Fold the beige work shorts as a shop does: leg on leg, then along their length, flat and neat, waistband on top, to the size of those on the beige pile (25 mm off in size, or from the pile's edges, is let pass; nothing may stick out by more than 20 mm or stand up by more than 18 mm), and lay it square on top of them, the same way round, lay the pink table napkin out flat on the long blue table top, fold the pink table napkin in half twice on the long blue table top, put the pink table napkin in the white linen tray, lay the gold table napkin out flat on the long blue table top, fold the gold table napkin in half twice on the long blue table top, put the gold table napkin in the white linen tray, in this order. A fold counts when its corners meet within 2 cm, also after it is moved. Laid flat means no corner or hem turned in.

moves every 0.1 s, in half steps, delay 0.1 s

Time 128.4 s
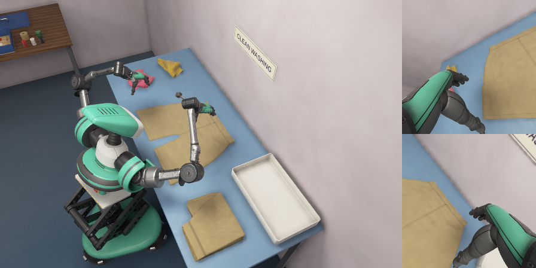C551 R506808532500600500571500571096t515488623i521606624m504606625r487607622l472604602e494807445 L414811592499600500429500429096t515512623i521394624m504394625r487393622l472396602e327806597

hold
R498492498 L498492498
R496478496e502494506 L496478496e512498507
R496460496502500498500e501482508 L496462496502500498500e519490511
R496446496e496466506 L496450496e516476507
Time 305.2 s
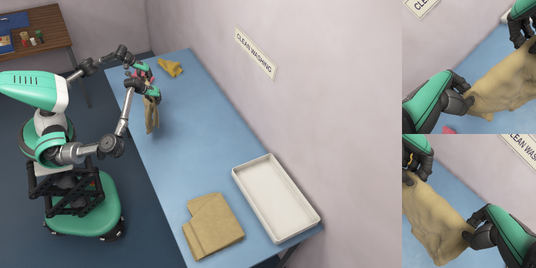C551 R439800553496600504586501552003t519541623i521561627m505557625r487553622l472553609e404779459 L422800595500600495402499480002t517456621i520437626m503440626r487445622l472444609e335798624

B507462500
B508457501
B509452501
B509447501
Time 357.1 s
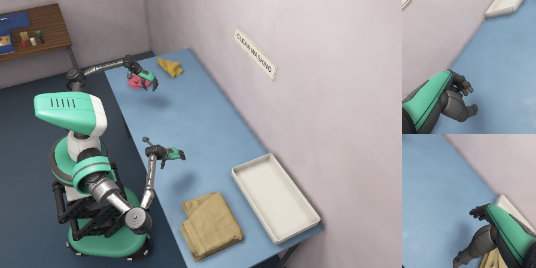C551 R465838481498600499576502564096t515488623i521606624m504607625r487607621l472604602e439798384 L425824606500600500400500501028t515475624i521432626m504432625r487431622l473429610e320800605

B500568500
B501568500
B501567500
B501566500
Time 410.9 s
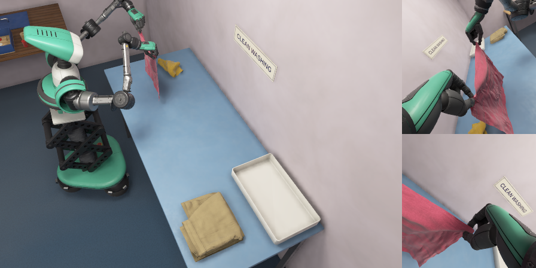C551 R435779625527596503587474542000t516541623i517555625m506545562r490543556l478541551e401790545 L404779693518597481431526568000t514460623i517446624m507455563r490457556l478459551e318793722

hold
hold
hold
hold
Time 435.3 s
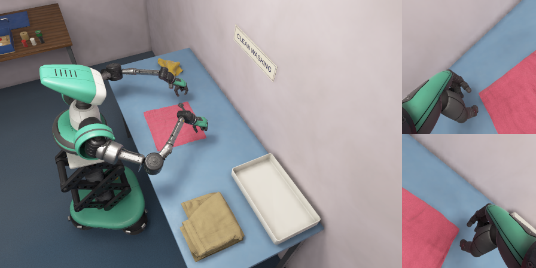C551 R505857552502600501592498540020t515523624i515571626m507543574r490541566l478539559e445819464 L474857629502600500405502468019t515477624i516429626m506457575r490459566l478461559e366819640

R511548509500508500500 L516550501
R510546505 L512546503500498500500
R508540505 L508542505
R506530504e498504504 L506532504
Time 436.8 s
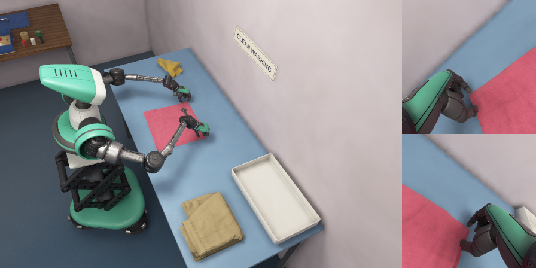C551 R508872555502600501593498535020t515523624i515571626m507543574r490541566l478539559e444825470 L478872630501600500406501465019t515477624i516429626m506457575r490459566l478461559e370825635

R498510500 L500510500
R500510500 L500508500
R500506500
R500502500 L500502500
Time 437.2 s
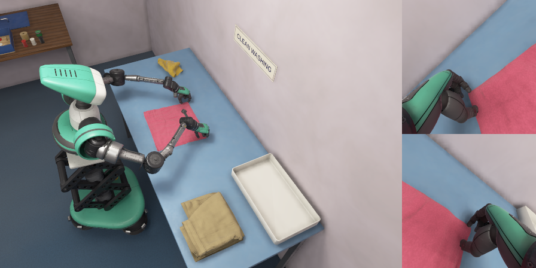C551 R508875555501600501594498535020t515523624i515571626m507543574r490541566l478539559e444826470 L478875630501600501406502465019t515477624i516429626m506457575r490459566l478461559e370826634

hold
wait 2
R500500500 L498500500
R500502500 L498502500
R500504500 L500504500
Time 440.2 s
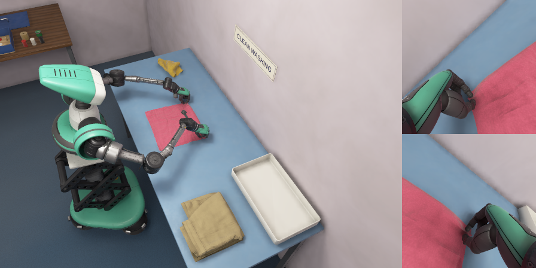C551 R508876555502600501593498535000t515535622i516557624m507544566r490541559l479540553e444826470 L478876630502600501407502464000t516463623i517444623m506456566r490459559l479459553e370827634

Rt500493501i499508501m500501504r500499505l500499504 Lt500508501i499491501m500500505r500500504l500500503
Ri499508501m500501504r500499505 Lt500509501m500500505l500500503
Rt500493502i499507501m500500503r500500502l500500503 Lt500509502i499492502m500501504
R500508498t500493502i499506501m500500502r500500502 Lt500508502i499493502m500500502r500500502l500500502
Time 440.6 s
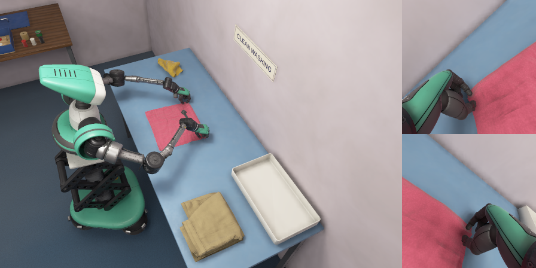C551 R508876555502600501593498535006t515532623i516561624m506545570r490540563l478539557e444826470 L478876630502600501407502464003t515466623i516439624m506456571r490459562l478460556e370827634

Rt500499501i500501500m500499503 Lt500501501i500498501m500500501r500501503l501501502
R500508500t500504499i500494499m500499501r500500499l501500499 Lt500494499i500504499m500500499r500501500l501501500
Rt501509498i502489498m500500497r500500497l501500497 L500510500t500493499i500505499m500500497r500500497l500500498
R502506500t501511497i502488497m500500497 L500508500t500495499i500504499l500500497
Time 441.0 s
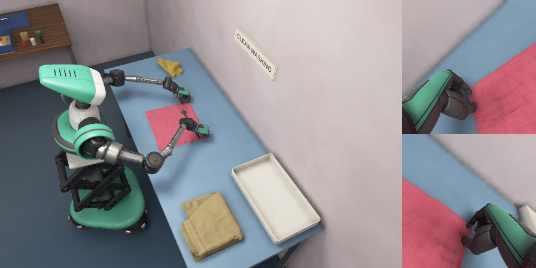C551 R508876555502600501593498535010t515531624i515566625m506544573r490540566l478539559e444826470 L478876630502600501407502464009t515470624i516435625m507457574r490459565l479460559e370827634

R502506500t501515495i502486495m500500497r500500497l501500497 Lt501493498i501506498m500500497r500500497
Rt501510497i501491497m500500497r500500497 Lt501492498i501507498m500500497r500500497l501499498
Rt500506498i500494498m500500497l500500498 Lt501494499m500500497l501499498
R500504500t500504499i500496499m500500497r499500497l500500498 L498506500i500502500m500500497r499500497l500499498
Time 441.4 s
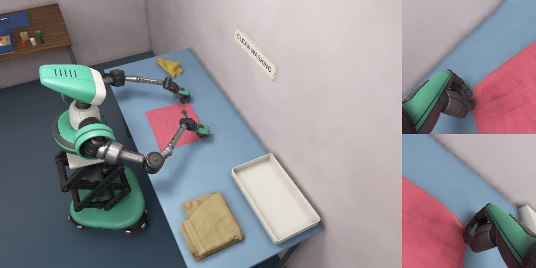C551 R508877555502600501593498535000t516540621i517555622m507544570r491540562l479539556e444826470 L479876630502600501407502464000t516463623i516441623m507457570r491459562l479460556e370827634

R500506500t500502500i500498500m500500497l500500498 Lt500499500m500500497l500500498
Rt500500501i500500501m500500497r500501497l500501498 Lt500501501i500499501m500500497r500499498l500500498
Rt500498501i500502501 L500508500t499502501m500499498
R500508498r500502500l500501500 Lt499503501i499498501m500499501r500499501l500500501
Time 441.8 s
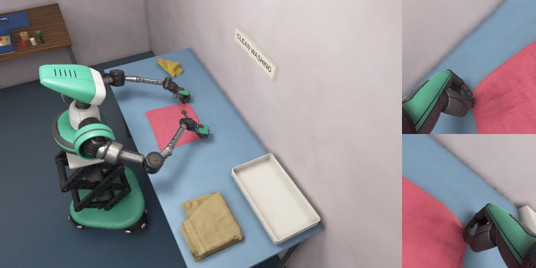C551 R508877555502600501593498535000t516540622i516555623m507544566r490540559l479540553e444826470 L478876630502600501407502464000t516460623i516443623m507456566r490459558l479459553e370827634

Rt499498501m500500501 Lm500500502
Rt499496501i499503501m500501503r500500503l500500502 Lt499505501i499497501m500502503r500500502l501501503
R500508500t499496502i499504502m499499509r500499508l500498507 Lt499503501i499495501m499501508r500501507l501502506
Rt500501500i500499500m500499507r500499506l501499505 Lt500499500i500500501m499500506r500501506l500501504
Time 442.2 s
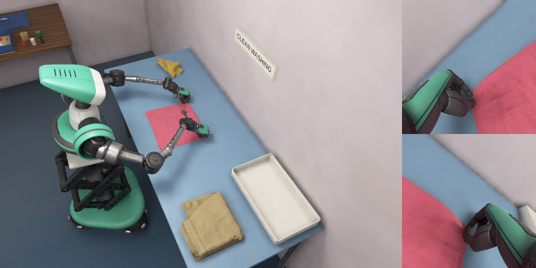C551 R508876555502600501593498535000t516539622i516556624m507544567r490541560l478540554e444826470 L478876630502600501407502464000t516461623i516443624m507457568r490459560l479460555e370827634

Rt500507498i501493498m500500501r500500501l501500501 Lt500494499i500504499m500499501r500500501l500500501
R500508500t500508498m500500497r500500497 Lt501491497i501507498m500500497r500500497l501500497
Rt501512496i502489496l501500497 Lt501487496i502512496l501499497
Ri502488495m500500497r500500497l500500498 Lt501489496i502511496m500500497r500500497
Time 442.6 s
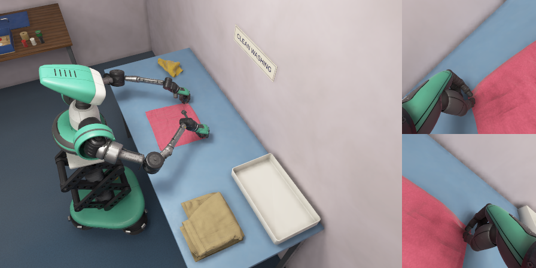C551 R508876555502600501593498535000t516540622i516555624m507544570r490541563l479540557e444826470 L478876630502600501407503464000t516459623i516444624m506457571r490459563l479461557e370827634

Rt502518493i503482492m500500497l500500498 Lt502482492i503517492m500500497r500500497l500500498
R500506500t502518492i503481491m500500497r500500497l500500498 Lt502481492i504518492m500500497l500500498
Rt503526487i505474486m500500497l500501498 Lt503474487i505525487m500500497r500499497l500500498
Rt503527486i504472485m500500497r499501497l500501498 L500508500t503472485i504527485m500500497l500499498
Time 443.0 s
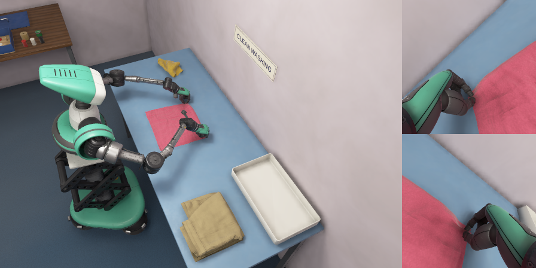C551 R508876555502600501594498535000t516541623i518555624m506544567r491541560l479540554e444826470 L478876630502600501407503464000t517458623i518444624m506457567r490459559l479460554e370827634

R500508500t502527486 L500508500
Ri504472484m500501498l500501499 Li503528485m500499498r499499498l500499499
Rt504528485i505471484r500501499l500501499 Lt505472485l500499499
R502506498498502500500
Rr500501499 Li505528485m500499499r500499499l500499499
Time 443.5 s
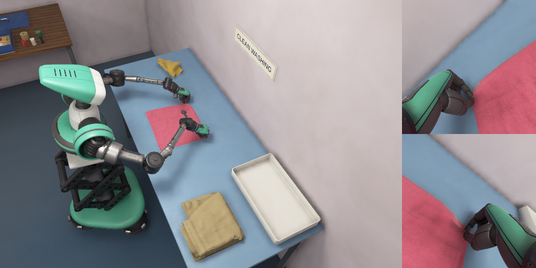C551 R508876555502600501593498536000t515542622i517555624m506545563r490542557l478541552e444826470 L478876630502600501407502465000t515457622i517444624m506456564r490458556l478459552e370827634

R502508498r500501499
hold
hold
R500502498500500500500 L498504500500500500500
R496494496 L496496500
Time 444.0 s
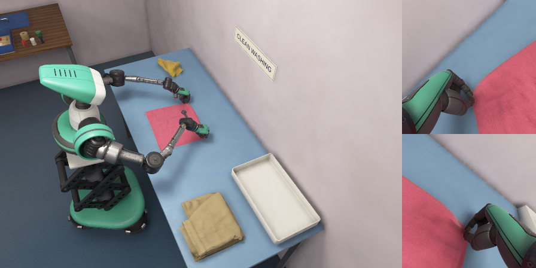C551 R508876555502600501594497535000t515542622i517555624m506545563r490543556l478542551e444826470 L478876630502600501407502465000t514457623i517444624m506455563r490457556l478458551e370827634

R492484497500500498500 L490486499500500498500
R488472495502500496500 L486474495
R481464491502500494500t505529485 L480466493502500496500t505471485
R475460490502500494500 L477462491504502494500i505528485
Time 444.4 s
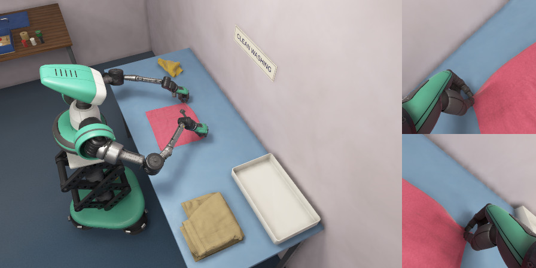C551 R506872554504600502594495535000t514542622i516555624m506545563r490543556l478542551e444826468 L476873629504600501407504465000t514458623i517445624m506455563r490457556l478458551e368826636

R475462490503500492500 L475462492503502490500
R473462492503500490500 L473462490503500490500t505470484
R471464490503500490500 L473462490503500490500
R471464488503500490500 L471464490505500490500
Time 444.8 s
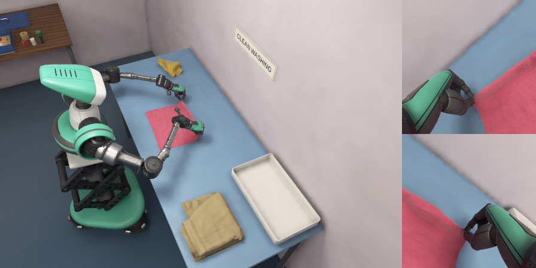C551 R501864552511599504593488535000t515542622i516555624m506545563r490543556l478542551e443825462 L471864627511599504407511465000t514458623i517446624m506455563r490457556l478458551e362825640

R471468488505498490500 L469466488503500490500
R469468488505498490500 L467468486503500490500
R465470486505500488500 L467470486505500488500
R463474486505500486500e492492470 L465474486505500486500
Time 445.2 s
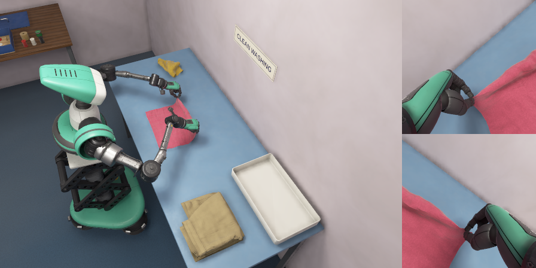C551 R495857550519598508591479535000t515542622i516555624m506545563r490543556l478542551e441824456 L465857625519598507408520466000t514458623i517446624m506455563r490457556l478458551e354824643

R461476486505500486500e492492470 L463476486505500484500e457492517
R461476486505500484500e490496471 L461476486507500484500
R459480485507500484500e486500471 L459480485507500486500
R459484483507500484500e484502471 L459484485505500486500
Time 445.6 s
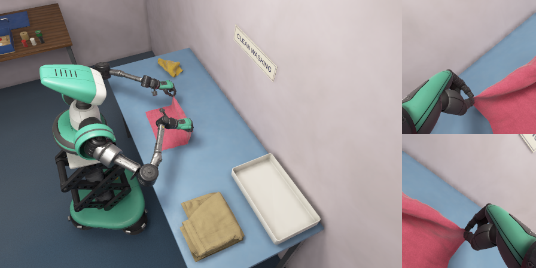C551 R487852547531595511588467534000t515542622i516555624m506545563r490543556l478542551e439822449 L458852622530595512411533467000t514458623i517446624m506455563r490457556l478458551e346823647

R457492483505500484500e484502473 L457492485505500484500
R457500485505500484500e484504475 L457500485507500484500
R457510485505500486500 L457510483507500486500
R459518485505500488500 L459518485505500488500
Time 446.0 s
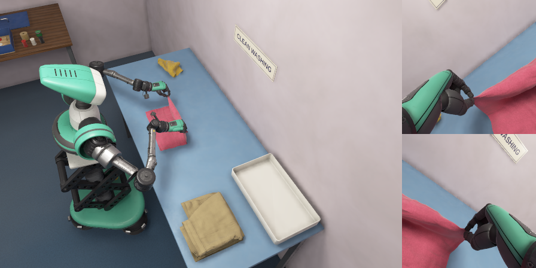C551 R478851544542590516584455532000t515542622i516555624m506545563r490543556l478542551e436823443 L449850619541590516416544469000t513459623i517446624m506455563r490457556l478458551e336822648

R463524484505500488500 L463524486503500488500
R463528486505500490500 L465526486505500488500
R465530486503500490500 L465528486505500488500i505527485
R465530488503500488500 L465530486503500490500
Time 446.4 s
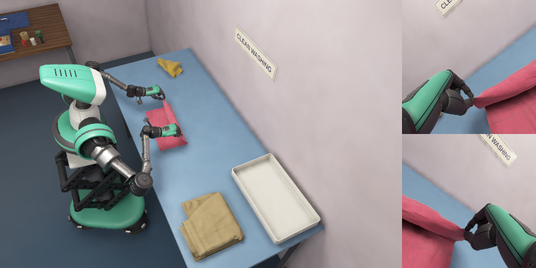C551 R470855541549585519580447530000t515542622i516555624m506545563r490543556l478542551e432826439 L441855616549585519421553470000t513459623i517446624m506455563r490457556l478458551e328823648

R465530488503500490500 L465532486503502492500
R465530488504500494500 L467530486504500494500
R469530486502500496500 L467530488502500494500
R469530488502500496500e492510495 L469532490502500496500
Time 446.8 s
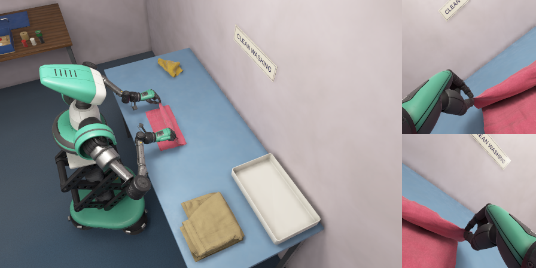C551 R464861539554581521576442529000t515542622i516555624m506545563r490543556l478542551e429829436 L435861614554582520424558472000t513459623i517446624m506455563r490457556l478458551e322824648

R473530490502500496500e492510499 L473530490502500496500
R477528491502500496500e490512499 L477526491
R484522493i506470484e490510499 L484522493502500498500
R488516497500500498500e496506502 L490516495
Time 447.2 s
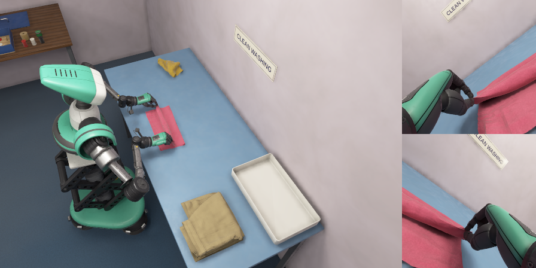C551 R458868536557579522574439528000t515542622i516555624m506545563r490543556l478542551e427831435 L429867611557580521426561472000t513459623i517446624m506455563r490457556l478458551e318825647

L496508498
Ri506470483
Rt505530485
R500500498
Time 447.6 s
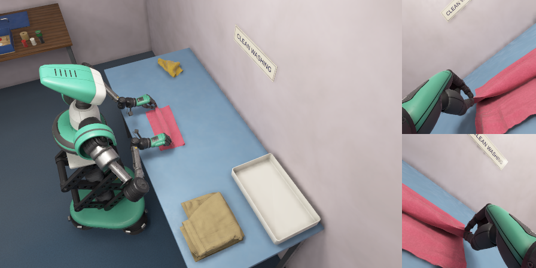C551 R457869536557579522574439528000t515541623i517555624m506545563r490543556l478542551e426832435 L428869611557579522426561473000t513459623i517446624m506455563r490457556l478458551e317825647

hold
hold
Rt505530484
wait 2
R498500500 L498500500
R496502500 L496502498
R494506498 L494506498
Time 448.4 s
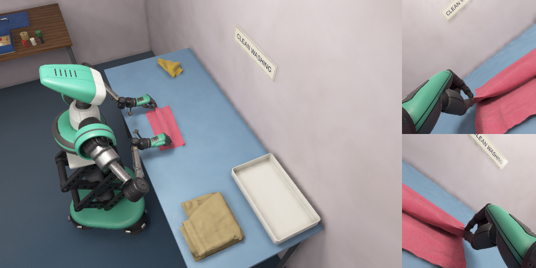C551 R457869536557579522574439528000t515542623i517555625m506545563r490543556l478542551e426832435 L428869611557579522426561473000t513459623i517446624m506455563r490457556l478458551e317825647

R494508498 L494508496
R492508497500502500500 L492508497500500498500
R490508497 L492508495
R490508497 L490510497
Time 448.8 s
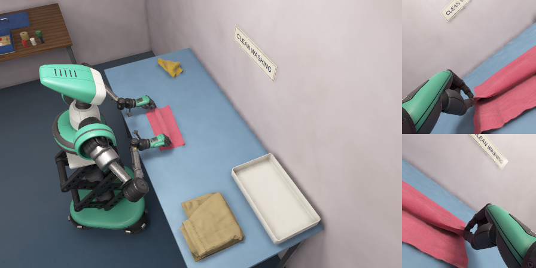C551 R456871535557579521574439528000t515542623i517555625m506545563r490543556l478542551e425833435 L427871610557579522426561472000t513459623i517446624m506455563r490457556l478458551e317826646

R490510499 L490510497
R492510499 L492508497
R492508499 L494508496
R494504498 L494506496
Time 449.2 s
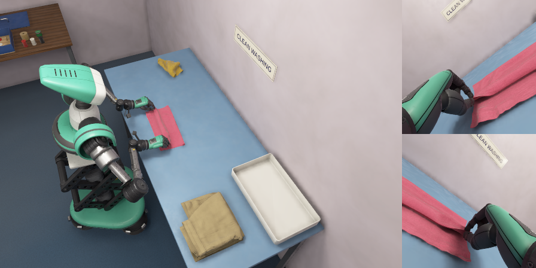C551 R454873535558579521574439528000t515542623i517555625m506545563r490543556l478542551e425834435 L425873610558579522426562472000t513459623i517446624m506455563r490457556l478458551e316826646

R496502498 L496504498
R498502498
hold
hold
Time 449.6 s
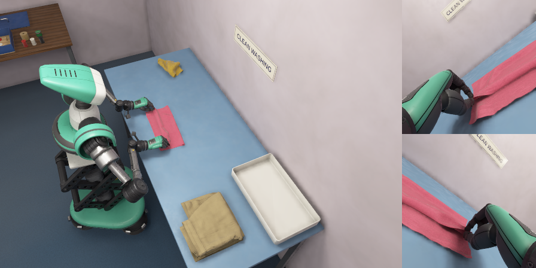C551 R453874535558579521574439528000t515542623i517555625m506545563r490543556l478542551e424835435 L424874609558579522426562472000t513459623i517446624m506455563r490457556l478458551e316826646

hold
R502498500t504527486i505472485m500500501r500500501 L500498500t506471486i505525487m500500501r500500501l500501501
R504496502t502514494i502484493m500498503r500498503l501499503 L502496502t504485494i502513495m500500502r500501504l501502502
R504494502t501497500i500500499m500500506r500498505l501498507 L504496502t502502500i499498501m500501506r500503509l500501505
R504494502t501493502i500504501m500499506r500498508l500499505 L504496502t502506501i499494502m500501510r500501506l501501505
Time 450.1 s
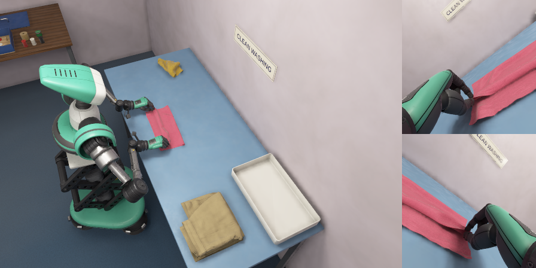C551 R453873535558579521574439528000t514541623i516555625m507543565r490541558l479541553e424834435 L424873609558579522426562472000t513460624i517447624m506455564r490458558l478459552e316826646

R504496502t501487502i499511501m500500505l500499503 L504496502t502512501i498488502r500501503
R504496502t501492501i499507501m500500502r500500504l500500502 L504494502t501507501i499493501r500500502l500500502
R504496502502500500500t500491500i499508500m500500502r500500502 L506494502t500508500i499493500m500500502l500500502
R504494502t500499500i500501500m500500502l500500502 Lt500501500i500499500r500500502
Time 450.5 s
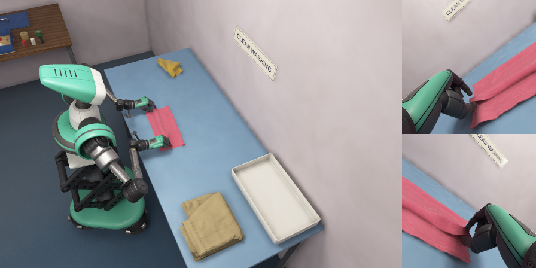C551 R454872535558579521574439528008t515530625i516563625m507544571r490540565l478540558e425834435 L425872610558579522426562472007t515469625i515437626m507456573r490460564l478460557e316826646

R506496502t500495500i500506500 L504496502t500506500i500494500r500500502
R504496502t500498500i500502500m500500502 L504496502t500501500i500498500l500500501
R504496502t500493500i500507500m500500502 L504496502t500506500i500493500
R504494502t500498500i500502500 L504496500t501501500i500499500
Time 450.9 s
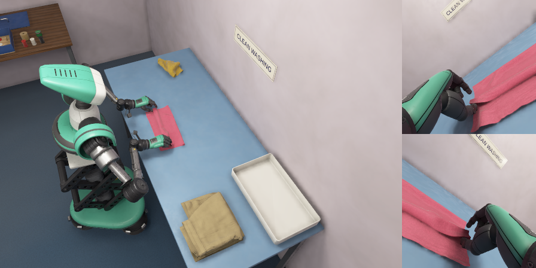C551 R455872536558579522574438527015t515526624i516567625m507543573r490540566l478540559e425834435 L426872610558579522426562472013t515473625i515433626m507456574r490460566l478460559e316826646

R504496500t500493500i500507500 L504494500t500507500i500494500l501501501
R504496500t500493500i499507500 L504496502t500509500i500492500
Lt500508500
hold
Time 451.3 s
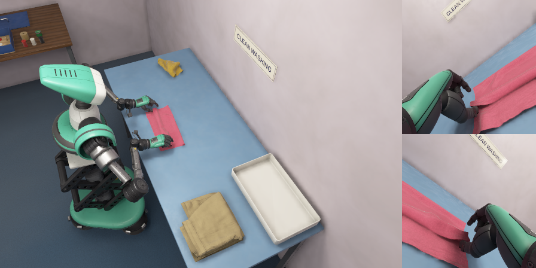C551 R456871536558579522574438527026t515519625i515575625m507543574r490540566l478540559e425833435 L427871610558579522426562472025t515481625i515425626m507456574r490460566l479461560e317826646

Ri500501500
hold
hold
hold
L500498500
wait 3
R502500502498498504500 L502500500498500504500
R502500504497496508500 L504500500497502508500
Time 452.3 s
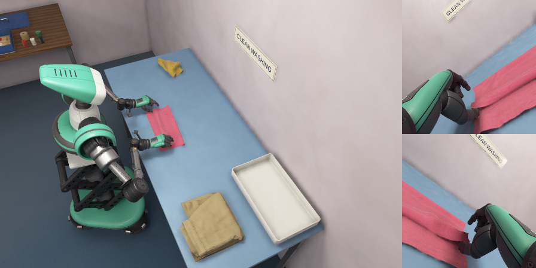C551 R456871536558579522574438527029t515517625i515577625m507543574r490540566l478540559e425833435 L427871610558579522426562472029t515483625i515423626m507456574r490460566l479461560e317826646

R504498506495496512500 L506498498495502512500
R507498508491494517500 L508498499493502516500
R508500507489492521500 L510498499491504523500
R509500509490492525500 L510498499492504527500
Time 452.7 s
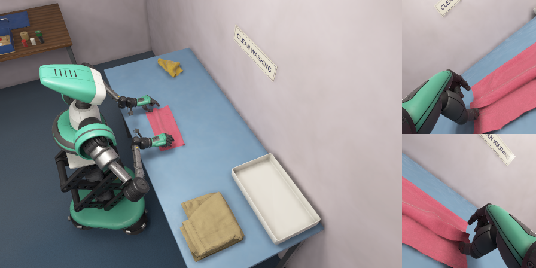C551 R457871537552583521577444531029t515517625i515577625m507543574r490540566l478540559e426831435 L428871610552583519422556471029t515483625i515423626m507456574r490460566l479461560e318825647

R507500510488492525500 L510500499492504527500e523488509
R507500508488490525500 L510500499492504527500
R506500506488490525500e516476503 L508500501490504527500
R506500504488492525500 L508500499490504527500
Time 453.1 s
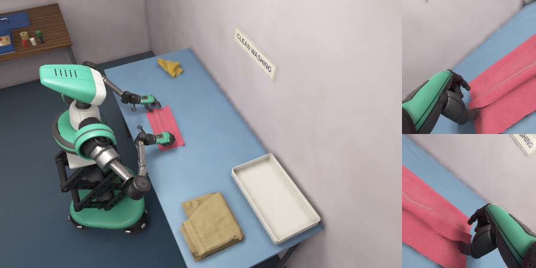C551 R458872538533593515584464541029t515517625i515577625m507543574r490540566l478540559e429828436 L430872610534593511411536471029t515483625i515423626m507456574r490460566l479461560e323823648

R504502504488492525500 L508500499492504527500
R504502504488492525500 L508500499492504527500
R504502504486492525500 L506502500492504527500
R504502504486492525500 L506502500492504527500
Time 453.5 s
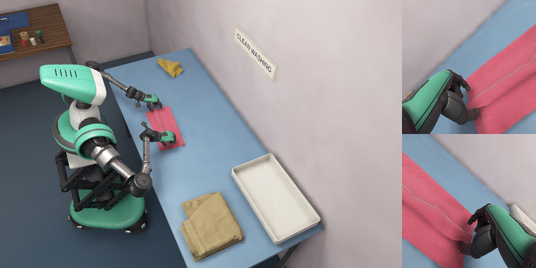C551 R458873539515599508586483548029t515517625i515577625m507543574r490540566l478540559e432824437 L431872609516599505405516472029t515483625i515423626m507456574r490460566l479461560e328823649

R502502504486492525500 L506502502494504526500
R502504504485492523500 L506502500494506526500
R502502504487492521500 L506502500494504524500
R502502502487494519500 L504502500493504522500
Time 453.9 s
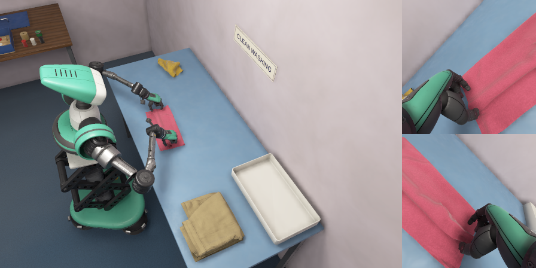C551 R458873539499600499585501553029t515517625i515577625m507543574r490540566l478540559e435823441 L431873609499600500403499475029t515483625i515423626m507456574r490460566l479461560e335823648

R502500502491496515500 L502502500495502516500
R502500500495496510500 L502500500497502510500
R500500500 L500500500
R500500500 L500500500500500502500
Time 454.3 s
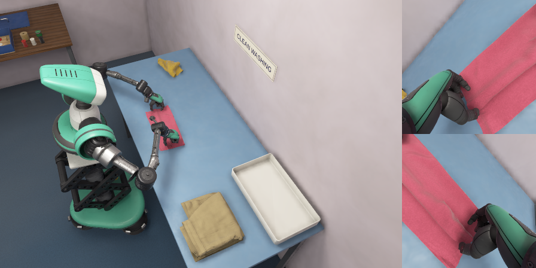C551 R458874540486599491581517556029t515517625i515577625m507543574r490540566l478540559e437823445 L431873609484599496404483478029t515483625i515423626m507456574r490460566l479461560e340824647

hold
hold
R498500498 L498500498
R496500496 L494500498
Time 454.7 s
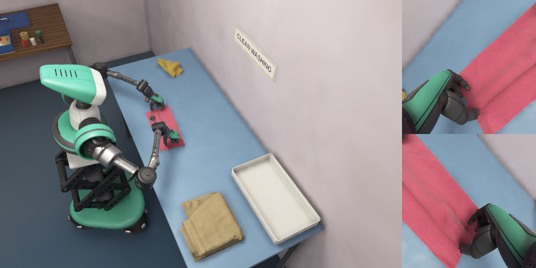C551 R458874540486599490580517557029t515517625i515577625m507543574r490540566l478540559e437823445 L431873609483598496404482478029t515483625i515423626m507456574r490460566l479461560e341824647

R492498497 L492500497
R488498497 L490498495
R486500495 L488498495
R486500493498500500500 L486498495
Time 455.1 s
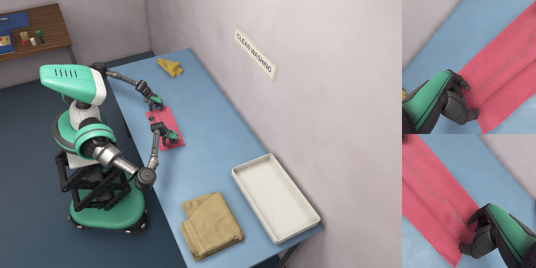C551 R457874539486599491581517557029t515517625i515577625m507543574r490540566l478540559e437823444 L430873608483598496404483478029t515483625i515423626m507456574r490460566l479461560e340824648

R484500493 L486500493
R484500493 L486500493
R484500493e497492492 L486498493
R484498493 L486498493
